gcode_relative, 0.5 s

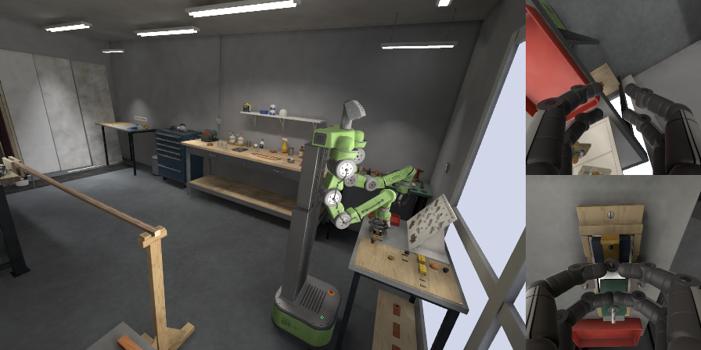R 335 81 43, 0 26 -97, -100 0 0, 11, tips 19 -14 131, 18 13 131, -18 6 130, -18 -7 130. L 441 476 97, 0 0 -100, 54 84 -1, 26, tips 18 21 146, 18 -21 147, -18 -21 147, -18 21 147. Base. Camera 278 -1432 766, -44 84 -32, 87 49 8

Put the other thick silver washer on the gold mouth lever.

T1 G91 G1 X-0.1 Y0.2 Z-7.6 A0.0 B0.0 C0.0 S6.9
T1 M100 (thumb) 0.0 -0.9 0.8
T1 M100 (index) 0.0 3.2 2.0
T1 M100 (middle) 0.0 1.2 0.6
T1 M100 (ring) 0.0 -1.2 0.6
T2 G91 G1 X0.0 Y0.0 Z0.0 A0.0 B0.0 C0.0 S25.5
